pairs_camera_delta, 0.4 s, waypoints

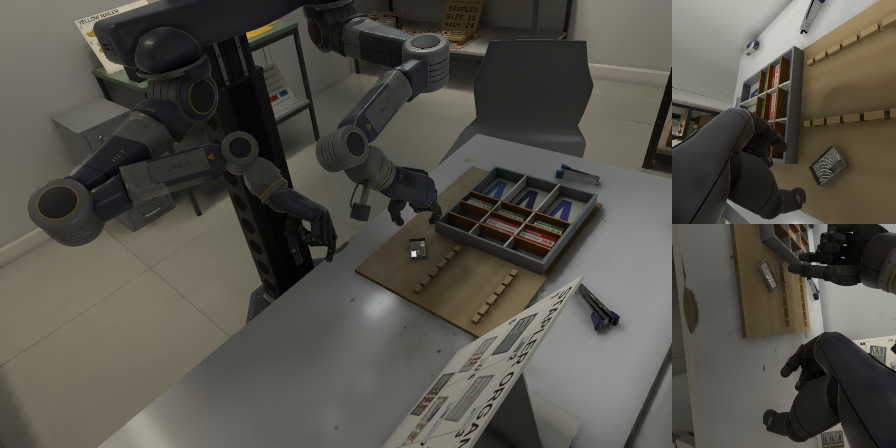R -42 62 861, 11 98 14, 98 -9 -15, 26, tips 15 18 125, 15 75 126, 6 44 74, -10 40 66, -22 39 60. L 158 -8 887, 18 52 84, -98 5 18, 30, tips 15 -16 125, 15 -78 126, 6 -43 75, -10 -40 66, -21 -39 60. Base. Camera 1397, -16 -78 -61

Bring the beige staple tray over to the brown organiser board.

R: position x=+0 y=+1 z=+1 rotation rx=+0.2 ry=-0.1 rz=+0.2 grip=+1 thumb thumb_x=+0 thumb_y=+0 thumb_z=+0 index index_x=+0 index_y=-1 index_z=+0 middle middle_x=+0 middle_y=+0 middle_z=-1 ring ring_x=+0 ring_y=+0 ring_z=+0 little little_x=+1 little_y=+0 little_z=+0 | L: position x=+4 y=+30 z=+15 rotation rx=-0.3 ry=-1.6 rz=-1.9 thumb thumb_x=+0 thumb_y=+0 thumb_z=+0 index index_x=+0 index_y=+0 index_z=+0 middle middle_x=+0 middle_y=+1 middle_z=+0 ring ring_x=+0 ring_y=+0 ring_z=+0 little little_x=+0 little_y=+0 little_z=+0 | base forward=+0 left=+0 turn_left=+0.0
